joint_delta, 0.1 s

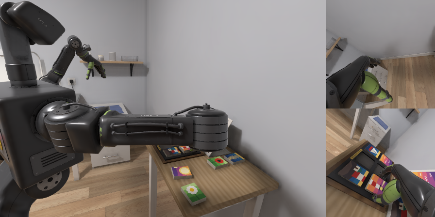R joints 99 62 -111 87 121 -48 -46, 522 -298 35, 1 0 -100, 55 84 0, 50, tips 15 13 124, 24 78 125, 7 78 125, -10 43 56, -22 42 51. L joints 80 52 -26 99 65 -115 26, 476 349 306, 0 0 -100, -100 0 0, 96, tips 15 12 123, 21 -106 124, 4 -106 125, -13 -107 122, -28 -104 102. Torso joints 296. Base. Camera -131 -610 447, 78 55 -30, 59 -81 3

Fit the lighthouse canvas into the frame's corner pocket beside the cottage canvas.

R496499499501494506500485t501513499i499494499m500494499r500500500l500500500 B500500500
